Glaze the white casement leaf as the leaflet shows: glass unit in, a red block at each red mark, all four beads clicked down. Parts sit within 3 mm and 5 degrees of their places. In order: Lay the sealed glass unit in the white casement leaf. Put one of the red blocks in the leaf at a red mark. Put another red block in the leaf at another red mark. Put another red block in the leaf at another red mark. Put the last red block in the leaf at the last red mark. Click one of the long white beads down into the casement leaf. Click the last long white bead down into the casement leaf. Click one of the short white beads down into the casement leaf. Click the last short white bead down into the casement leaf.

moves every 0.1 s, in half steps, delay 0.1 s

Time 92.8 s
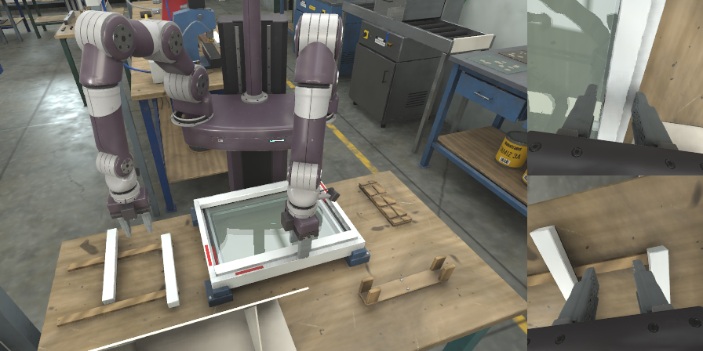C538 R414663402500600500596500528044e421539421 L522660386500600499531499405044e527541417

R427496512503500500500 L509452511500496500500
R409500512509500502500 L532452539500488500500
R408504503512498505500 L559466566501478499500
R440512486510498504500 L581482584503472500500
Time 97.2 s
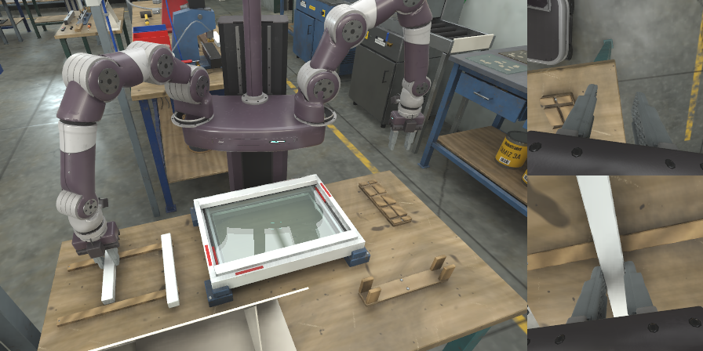C538 R397674384498600507596500528025e412557411 L615653489500600501600500500044e589531485

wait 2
R501474501
R508446500
R538436491
R570440482
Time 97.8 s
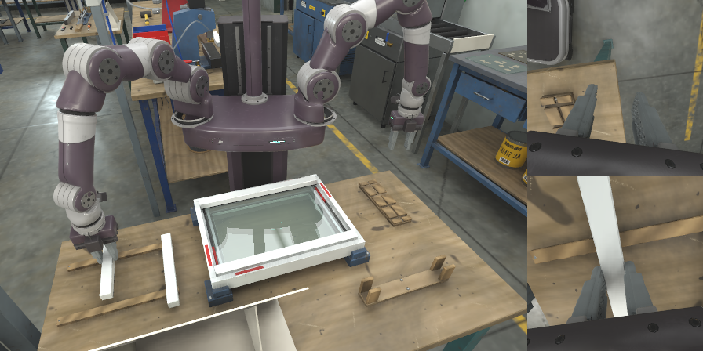C538 R398667383498600507596500528025e414553413 L614653489500600501600500500044e589531485

R595450475500500500500
R608458473
R613466473499500499500
R615470472497500497500
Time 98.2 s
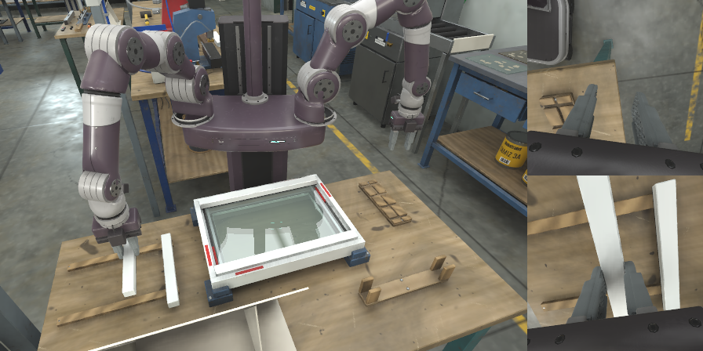C538 R419657378497600507596501528025e427544413 L615653489500600501600500500044e589531485

R617470471496498496500
R618470474493498496500
R619474481493500496500
R620478493496500496500
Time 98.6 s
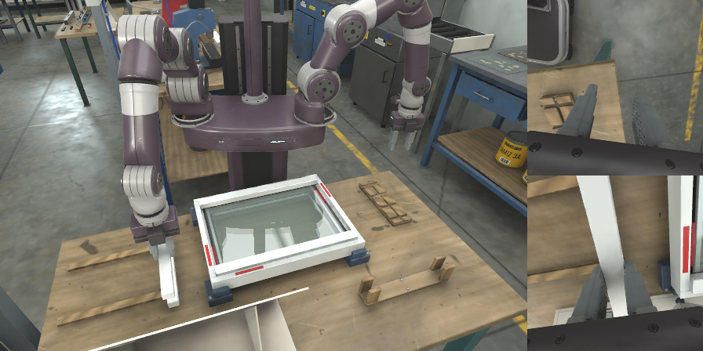C538 R444651373498600503596501529025e442540414 L615653489500600501600500500044e589531485

R618484510496498496500
R613492530
R599502554497498497500
R577512570500496497500
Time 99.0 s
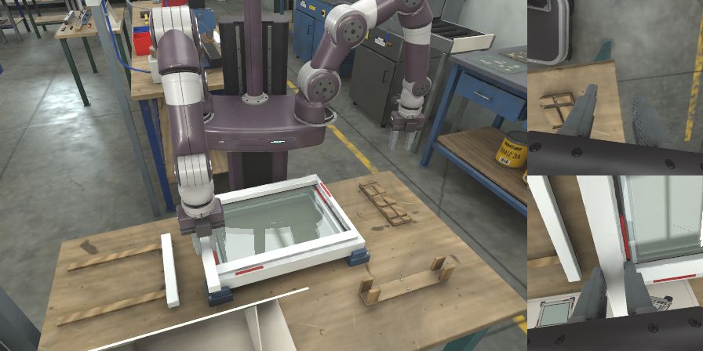C538 R469648377499600500596501530025e456537417 L615653489500600501600500500044e589531485

R540514560
R508512542
R495508520
R496502507
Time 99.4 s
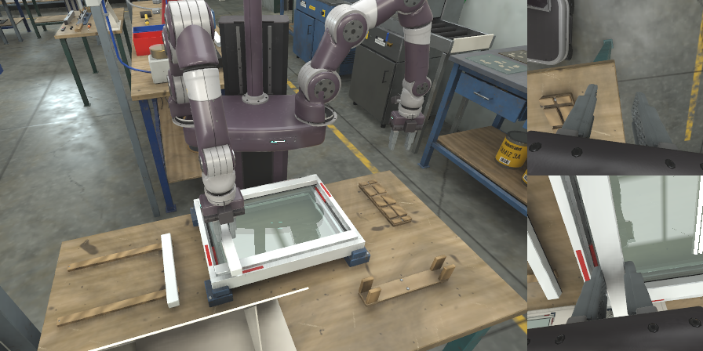C538 R476651388500600500595500531025e463535422 L615653490500600501600500500044e589531485

R499500501500500500500
hold
R496498504
R484498518496500499500
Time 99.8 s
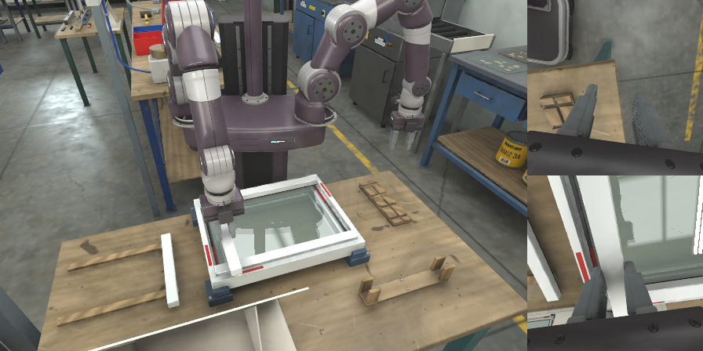C538 R476651388500600500595500531025e463535422 L615653489500600501600500500044e589531485

R469500531494502497500
R460502542491502498500
R457504545491502498500
R468514533 L499498501
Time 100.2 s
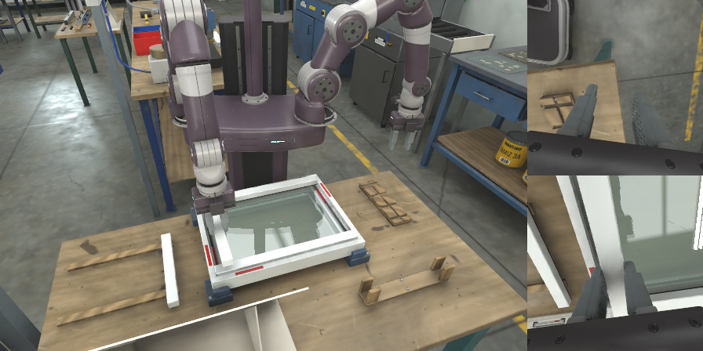C538 R469652395501600495595500530025e460532425 L615653490500600501600500500044e589531485

R481522518499500499500
R488516516
R490508518
R492512512509500502500
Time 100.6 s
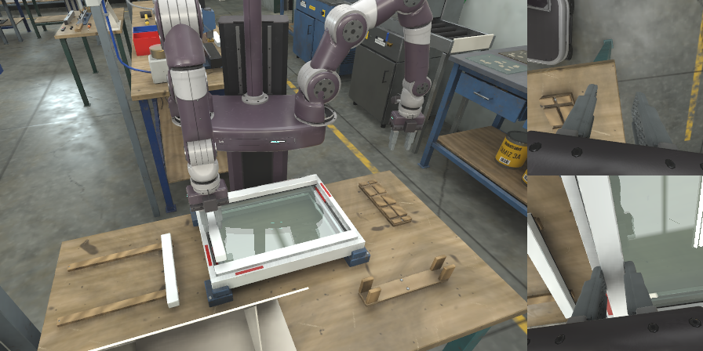C538 R465655399502600493595500530025e457533425 L615653489500600501600500500044e589531485

R494520503514500505500
R492524500
R492522500
R494518500
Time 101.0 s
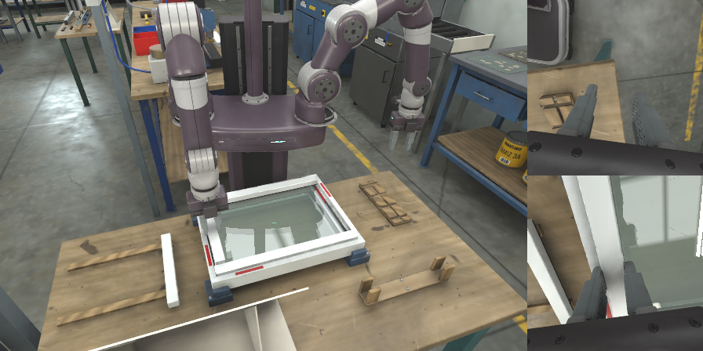C538 R464659399500600500595500530025e458536422 L615653489500600501600500500044e589531485

R499512501
R500506503
hold
hold
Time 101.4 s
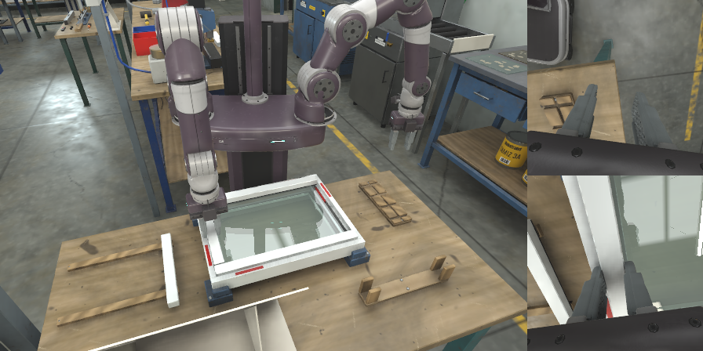C538 R464661399500600499595501530025e458538420 L615653490500600501600500500044e589531485

hold
R500516503
R500526503
R500526503501500499500
hold
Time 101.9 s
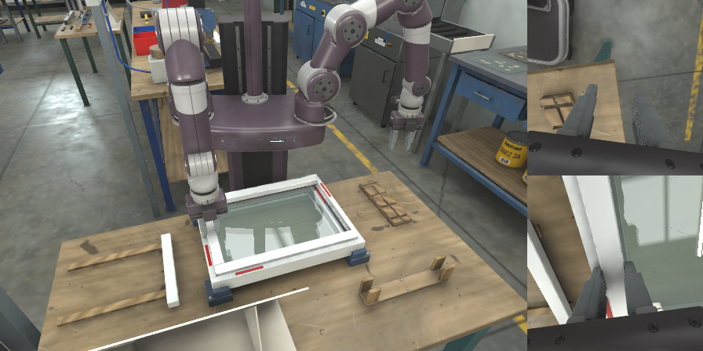C538 R464661399500600499595501530025e458538420 L615653490500600501600500500044e589531485

R500510503
R499496504
R500492503
hold
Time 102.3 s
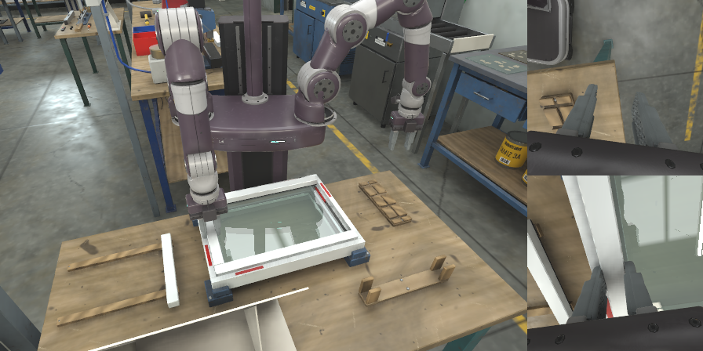C538 R464661399500600499595501530025e458538420 L615654489500600501600500500044e589531485

hold
hold
R502492504501500499519
hold
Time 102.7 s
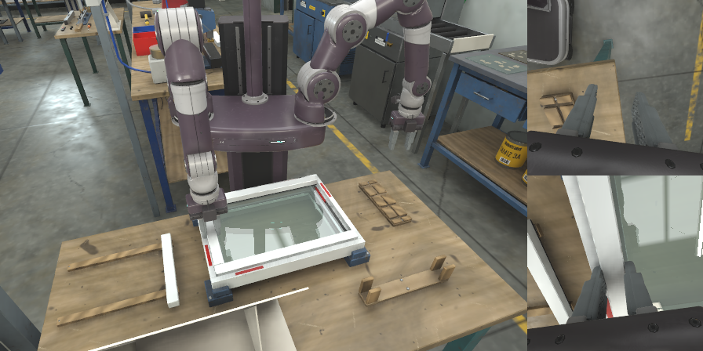C538 R464661399500600499595501530025e458538420 L615653489500600501600500500044e589531485

hold
hold
R497496500
R494470500
